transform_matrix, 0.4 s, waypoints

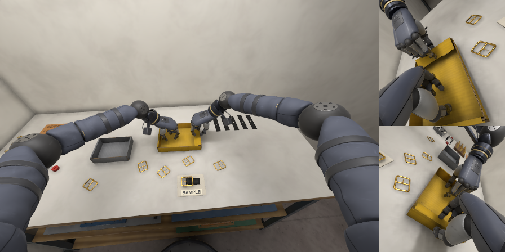R 599 -42 37, 1 6 -100, -6 100 5, 8, tips 15 30 124, 15 63 125, 7 44 70, -10 41 62, -22 40 56. L 590 93 17, 1 0 -100, -26 97 0, 18, tips 15 -24 125, 15 -71 126, 6 -44 74, -10 -40 66, -21 -39 60. Base. Head 0 46. Camera 123 0 582, 70 0 -72, 0 -100 0
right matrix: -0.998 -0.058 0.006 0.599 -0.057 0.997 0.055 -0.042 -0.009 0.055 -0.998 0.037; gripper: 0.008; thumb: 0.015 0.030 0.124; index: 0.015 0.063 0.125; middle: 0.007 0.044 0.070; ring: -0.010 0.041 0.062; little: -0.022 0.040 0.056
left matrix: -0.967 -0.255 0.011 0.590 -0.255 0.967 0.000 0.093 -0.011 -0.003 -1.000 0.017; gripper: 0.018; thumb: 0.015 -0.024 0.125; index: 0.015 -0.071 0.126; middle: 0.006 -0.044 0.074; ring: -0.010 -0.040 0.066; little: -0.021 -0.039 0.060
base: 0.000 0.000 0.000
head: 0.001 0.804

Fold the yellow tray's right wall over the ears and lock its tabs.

right matrix: -0.998 -0.058 0.002 0.603 -0.058 0.998 0.020 -0.044 -0.003 0.020 -1.000 0.032; gripper: 0.000; thumb: 0.016 0.037 0.123; index: 0.016 0.058 0.124; middle: 0.006 0.044 0.072; ring: -0.010 0.041 0.064; little: -0.021 0.040 0.056
left matrix: -0.967 -0.254 -0.001 0.588 -0.254 0.967 0.008 0.095 -0.002 0.008 -1.000 -0.008; gripper: 0.004; thumb: 0.017 -0.031 0.124; index: 0.015 -0.073 0.126; middle: 0.006 -0.043 0.074; ring: -0.010 -0.040 0.067; little: -0.021 -0.040 0.060
head: 0.001 0.798
